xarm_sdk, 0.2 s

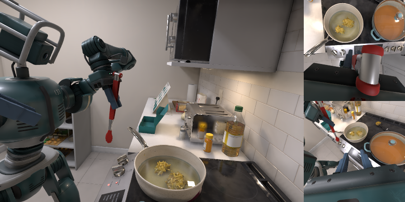R 401 -213 369, 30 73 -61, 93 -37 1, 36. L 392 71 318, 43 1 -90, 4 -100 1, 13. Base. Camera 691 -378 470, -34 91 -24, 93 36 6
right.set_servo_cartesian([401.5, -213.4, 369.1, 179.1, -52.2, 68.9])
right.set_gripper_position(275)
left.set_servo_cartesian([392.3, 71.4, 318.0, 179.6, -25.4, 2.2])
left.set_gripper_position(102)
base.move(0.0, 0.0, 0.0)

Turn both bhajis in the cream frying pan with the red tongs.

right.set_servo_cartesian([401.4, -213.4, 369.1, 179.1, -52.2, 68.9])
left.set_servo_cartesian([392.4, 71.7, 318.6, 179.6, -25.4, 2.2])
left.set_gripper_position(65)
base.move(0.0, 0.1, 0.0)
